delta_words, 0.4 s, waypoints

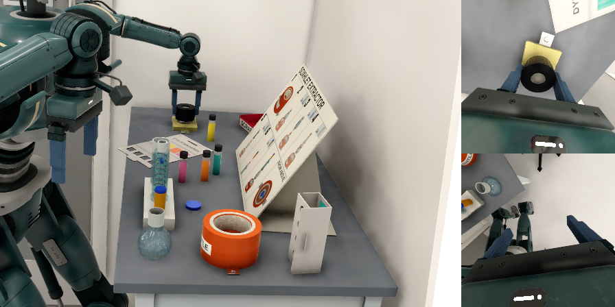R -214 431 926, -1 100 -1, -19 -1 -98, 110. L -77 636 1814, 1 100 0, -98 1 -18, 59. Base. Camera 1539, 4 39 92, 99 -10 0

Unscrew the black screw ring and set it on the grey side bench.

R right 0 L up 1 tipnear 1 ccw 51 close 7 B500500500
